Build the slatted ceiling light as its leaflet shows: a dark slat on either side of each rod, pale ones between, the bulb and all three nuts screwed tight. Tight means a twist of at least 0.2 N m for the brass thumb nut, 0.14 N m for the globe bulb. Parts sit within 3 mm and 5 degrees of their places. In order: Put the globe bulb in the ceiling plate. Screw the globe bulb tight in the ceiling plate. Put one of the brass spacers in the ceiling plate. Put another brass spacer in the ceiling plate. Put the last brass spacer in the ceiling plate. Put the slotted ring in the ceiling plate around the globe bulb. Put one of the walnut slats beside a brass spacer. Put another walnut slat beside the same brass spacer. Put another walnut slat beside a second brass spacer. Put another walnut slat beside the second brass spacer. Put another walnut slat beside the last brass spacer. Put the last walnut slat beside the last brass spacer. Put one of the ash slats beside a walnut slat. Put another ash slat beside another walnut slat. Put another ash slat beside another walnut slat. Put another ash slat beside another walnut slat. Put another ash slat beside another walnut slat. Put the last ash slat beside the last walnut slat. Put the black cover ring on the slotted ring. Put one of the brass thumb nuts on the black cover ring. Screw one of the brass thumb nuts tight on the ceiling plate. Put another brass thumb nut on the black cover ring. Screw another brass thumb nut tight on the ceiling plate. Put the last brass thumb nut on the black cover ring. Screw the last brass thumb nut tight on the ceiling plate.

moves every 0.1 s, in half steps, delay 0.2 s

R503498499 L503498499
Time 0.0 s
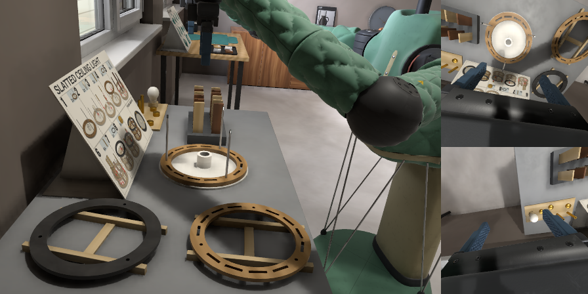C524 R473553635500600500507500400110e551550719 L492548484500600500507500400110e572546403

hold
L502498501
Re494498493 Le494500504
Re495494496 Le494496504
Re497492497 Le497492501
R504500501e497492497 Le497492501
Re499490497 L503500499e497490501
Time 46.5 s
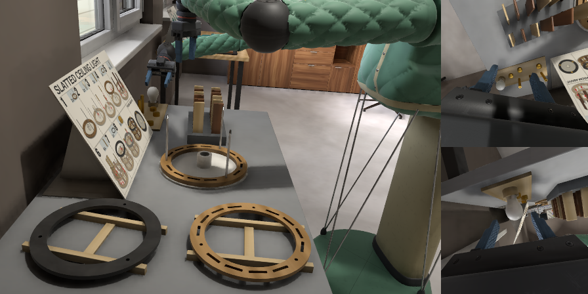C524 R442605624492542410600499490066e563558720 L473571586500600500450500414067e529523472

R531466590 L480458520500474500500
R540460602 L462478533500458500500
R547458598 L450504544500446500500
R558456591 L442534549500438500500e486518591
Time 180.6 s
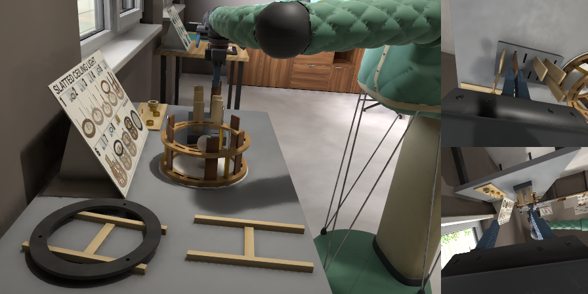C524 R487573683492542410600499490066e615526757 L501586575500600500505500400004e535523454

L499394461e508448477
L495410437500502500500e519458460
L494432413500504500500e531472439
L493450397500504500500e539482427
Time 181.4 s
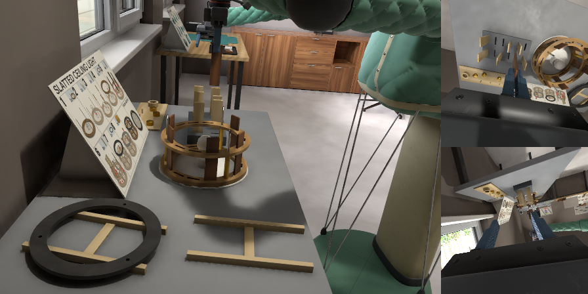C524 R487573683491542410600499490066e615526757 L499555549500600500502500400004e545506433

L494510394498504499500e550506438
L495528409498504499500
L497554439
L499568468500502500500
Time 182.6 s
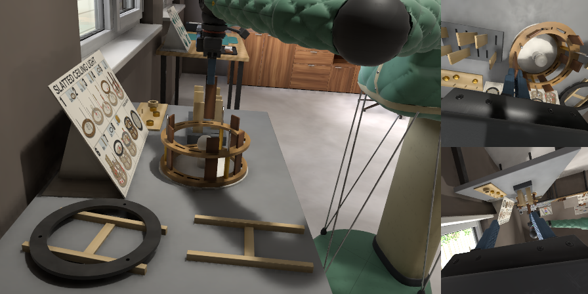C524 R487573683492542410600499490066e615527757 L497572520500600500498500400004e562515412

L501516498
L503512499
L503510499
L503508499
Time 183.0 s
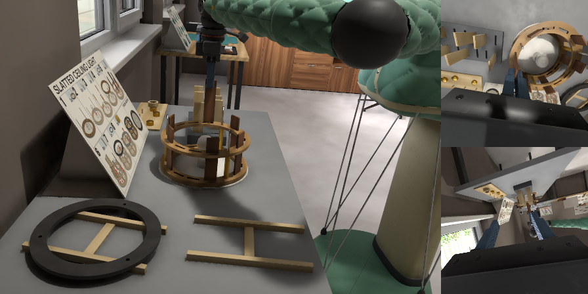C524 R487573683492542410600499490066e615527757 L496575520500600500498500400004e562517412

hold
hold
hold
L503518499
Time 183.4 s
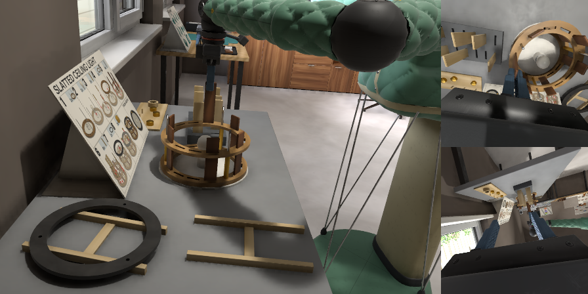C524 R487573683492542410600499490066e615527757 L496576520500600500498500400004e562518412

L503542499
L503564497
L503572497e495536509
L503564499e491528512
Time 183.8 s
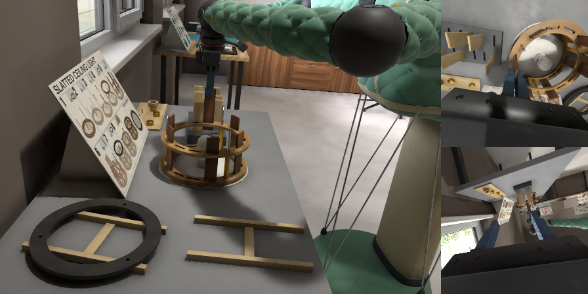C524 R487573683492542410600499490066e615527757 L496582520500600499498499400004e562520412

L503546499
L503532499
L503524499
L503512499
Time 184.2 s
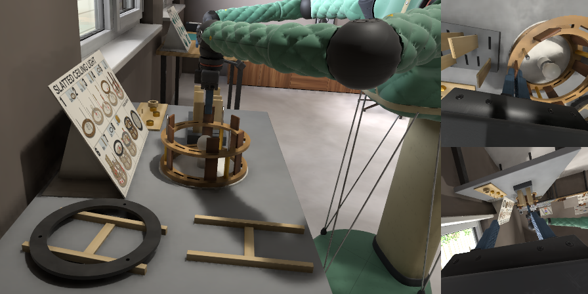C524 R487573683492542410600499490066e615527757 L496595520500600500498500400004e562525413

hold
L503500499
hold
L503500499500500500516
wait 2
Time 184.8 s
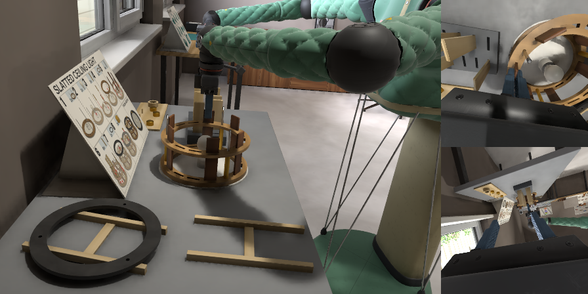C524 R487573683492542410600499490066e615527757 L496597520500600500498500400004e562527413

hold
L501494498
L501478498
L503460499
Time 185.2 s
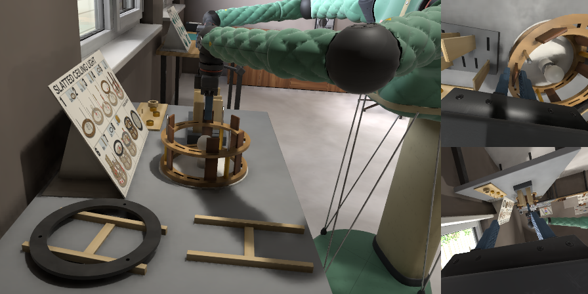C524 R487573683492542410600499490066e615527757 L496598520500600500498500400020e562527413

L501440503
L499426508500498500504e484470513
L491426524500496500500e474470525
L482436543500494500506e458476544
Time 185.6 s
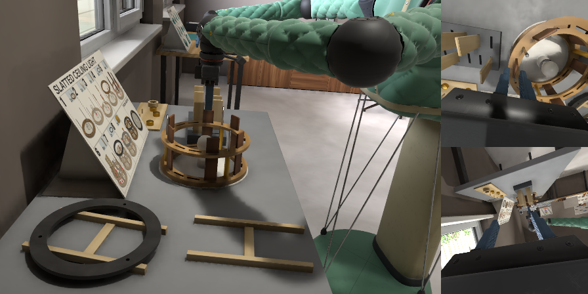C524 R487573683492542410600499490066e615527757 L496589520500600500498500400020e562525413

L476464559500492500500e449492558
L472484566500492500500e447500564
L477510558500494500500e452510561
L483532541500494500500e466520547
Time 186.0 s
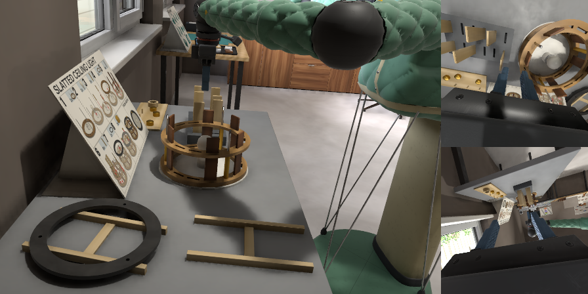C524 R487573683492542410600499490066e615527757 L492578530500600500503500400026e556519419

L492538521
L499532508
L503522499
hold
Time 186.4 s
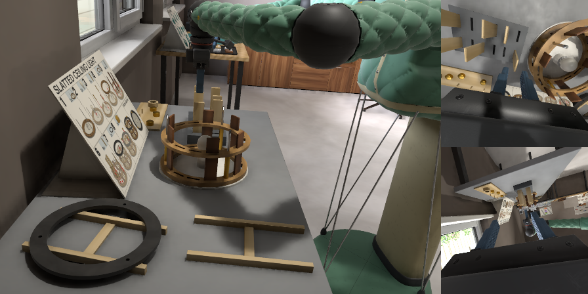C524 R487573683492542410600499490066e615527757 L488584538501600499506499400026e549521427

hold
hold
L503510499
L505522498
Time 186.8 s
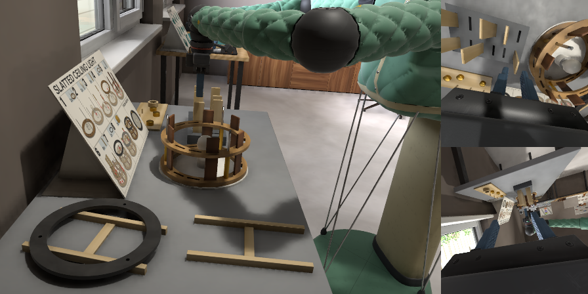C524 R487573683492542410600499490066e615527757 L488586538500600499506499400026e549523428

L505536498
L503540497
L503538499
L503528499
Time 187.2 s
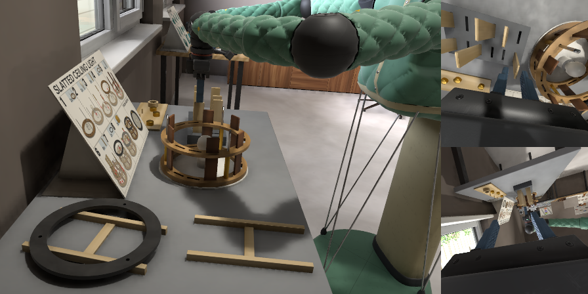C524 R487573683492542410600499490066e615527757 L489592538500600499506499400026e549525428

L503512499
hold
hold
L503496499502500501474
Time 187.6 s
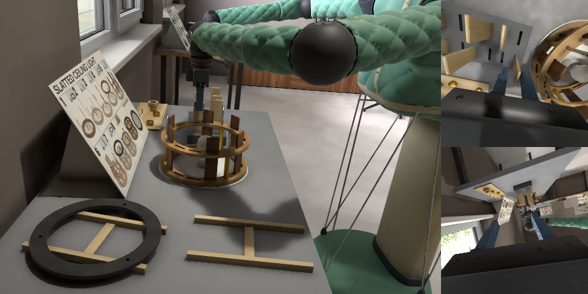C524 R487573683492542410600499490066e615527757 L489597538500600500506499400026e550529428

hold
hold
hold
hold
hold
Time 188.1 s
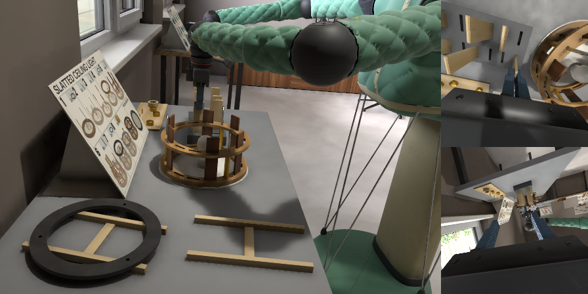C524 R487573683492542410600499490066e615527757 L489597538500600500506500400004e550529428

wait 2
L501480496
L501456498e490476509
L503426499
L503406499
L502394494
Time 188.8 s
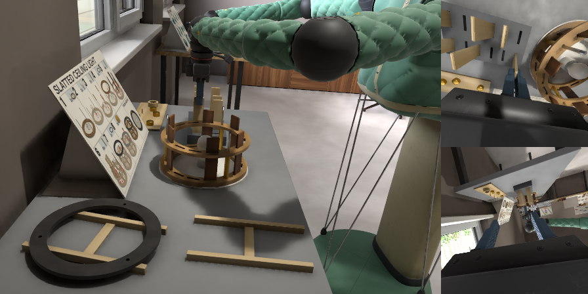C524 R487573683492542410600499490066e615527757 L488592538500600500506500400004e550527428

L502390488e494450504
L504396472500504500500
L503406452500506500500
L503420429500508500500
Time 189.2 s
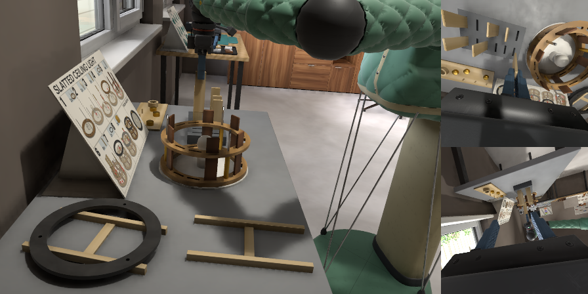C524 R487574683492542410600499490066e615527757 L489570537500600500506500400004e550517426

L505440410500510500500
L505456400500512500500e543482452
L502470394498512499500
L503478393498512499500
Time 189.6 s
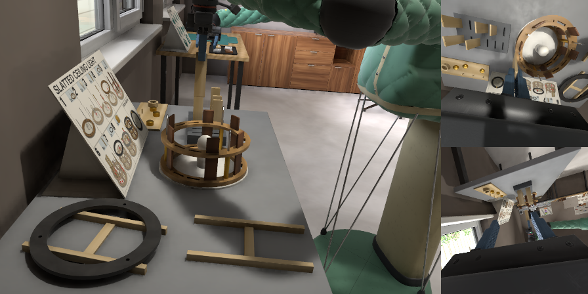C524 R487573683492542410600499490066e615528757 L489555521500600500499500400004e557510417

L504484389500514500500
L504486389500514500500e553500453
L504488389500512500500e552500457
L504494391500512500500e550504461
